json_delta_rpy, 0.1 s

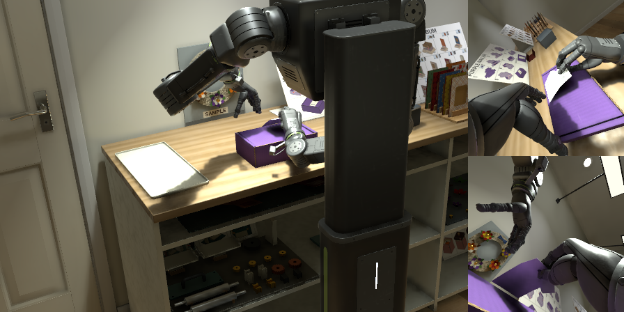R 442 -37 972, 94 -21 -26, 24 -10 96, 0, tips 13 36 105, 19 43 105, 3 46 105, -10 42 102, -23 42 92. L 495 64 991, -3 10 -99, -30 95 10, 81, tips 12 10 103, 18 -88 105, 3 -88 105, -11 -89 102, -24 -87 86. Base. Camera -1139 696 1597, 87 -30 -40, -36 -93 -7

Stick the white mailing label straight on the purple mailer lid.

{"right": {"position": {"x": -3.1, "y": -0.1, "z": -6.6}, "rotation": {"roll": 0.1, "pitch": 0.9, "yaw": 0.0}}, "left": {"position": {"x": -2.2, "y": -8.0, "z": -2.9}, "grip": 0.99}}
